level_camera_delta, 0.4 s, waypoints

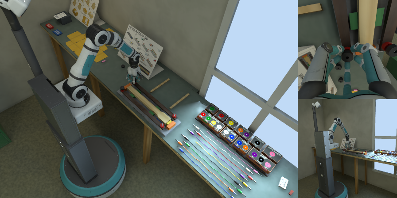R -69 1357 1272, 0 100 0, -95 0 32, 38, tips 0 -27 146, 25 -8 147, 16 22 146, -16 22 147, -25 -8 147. Base. Camera 1446, 3 78 62, 100 -3 0

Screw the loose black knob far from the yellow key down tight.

R500500500501523500477t500505499i493503497m495494498r505494498l509503498 B500500500
